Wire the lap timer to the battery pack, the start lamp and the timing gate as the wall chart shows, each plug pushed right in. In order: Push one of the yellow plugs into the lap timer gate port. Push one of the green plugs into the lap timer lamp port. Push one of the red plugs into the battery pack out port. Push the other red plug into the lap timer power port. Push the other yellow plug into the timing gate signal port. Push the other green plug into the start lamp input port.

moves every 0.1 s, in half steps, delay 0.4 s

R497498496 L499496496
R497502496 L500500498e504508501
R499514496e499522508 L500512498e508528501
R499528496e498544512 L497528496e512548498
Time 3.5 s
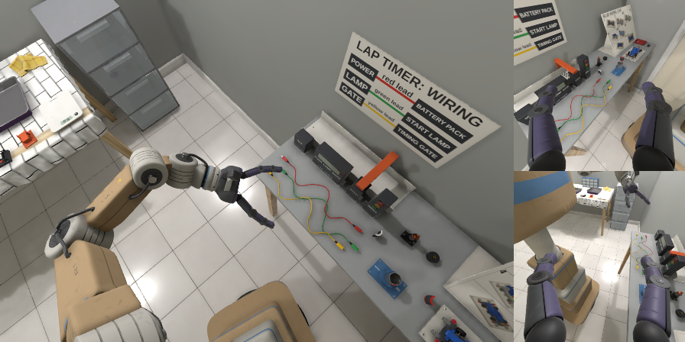C568 R561632178427542554559500580126t500426646i500574647e585605091 L499653292590541484483498401126t500575646i500426647e399623261

R498542498e498556512 L497542496e512558496
R498548498e497554508 L500548498e512558498
R497550496e499554508 L499548496e510556501
R499542496e499548506 L499540496e508552501
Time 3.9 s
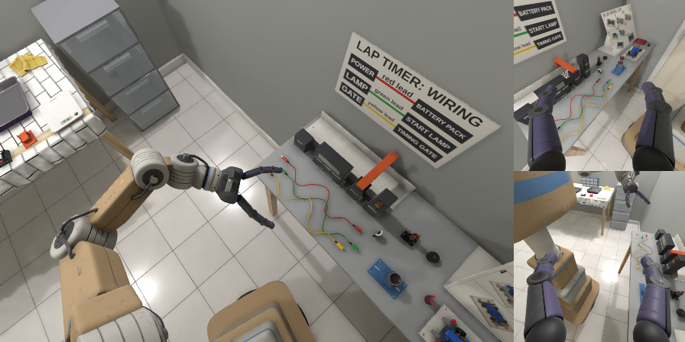C568 R561633177427542554560500580126t500426646i500574647e585607091 L499654292590541484483498401126t500575646i500426647e400626261

R499540496e499546506 L497538496e506548501
R497540496e501546506 L498538498e506548501
R498538498e501544506 L500536498e506548501
R498540498e501544504 L500540498e508550501
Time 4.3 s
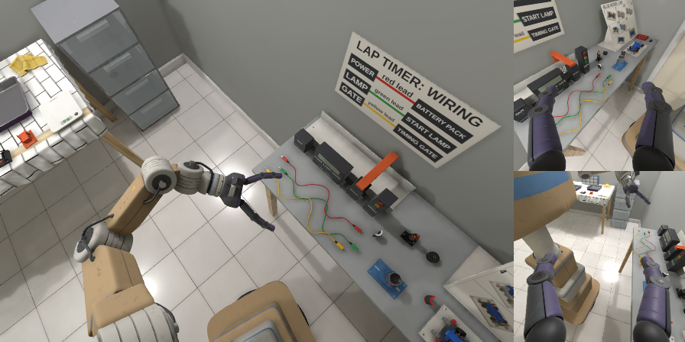C568 R561645177427542554559500580126t500426646i500574647e585619093 L499666292590541484483498401126t500575646i500426647e402638260

R499536496e500540502 L499538496e508548501
R499530496e502538502 L499530496e506546501
R497518496e502528502 L500516498e507538503
Le505518503
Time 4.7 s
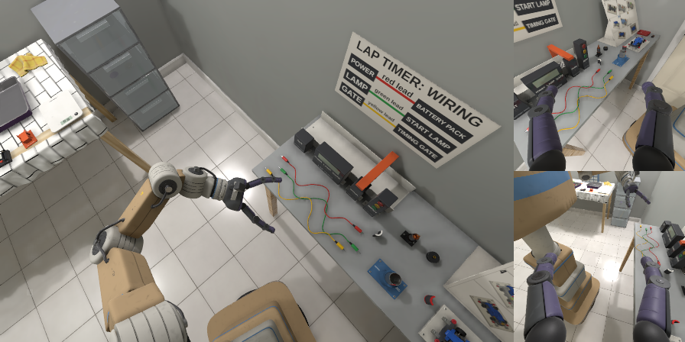C568 R561654178427542554559500580126t500426646i500574647e585629093 L499675292590541484483498401126t500575646i500426647e403649260

L497498496
hold
hold
L500498498
